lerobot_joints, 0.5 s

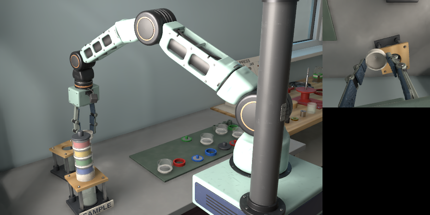R joints -17 55 -2 61 1 57 1, 683 186 944, 13 3 -99, -25 97 -1, 57. Torso joints 389. Base. Camera -412 620 1436, 76 -55 -34, -60 -80 -3
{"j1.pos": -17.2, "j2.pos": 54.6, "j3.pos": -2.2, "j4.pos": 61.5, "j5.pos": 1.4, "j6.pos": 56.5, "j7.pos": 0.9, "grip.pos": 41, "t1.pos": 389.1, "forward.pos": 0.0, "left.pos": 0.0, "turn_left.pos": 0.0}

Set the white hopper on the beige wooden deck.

{"j1.pos": -21.3, "j2.pos": 65.9, "j3.pos": -2.3, "j4.pos": 41.3, "j5.pos": 1.2, "j6.pos": 65.0, "j7.pos": 5.6, "grip.pos": 39, "t1.pos": 389.2, "forward.pos": -0.2, "left.pos": -0.2, "turn_left.pos": 0.0}
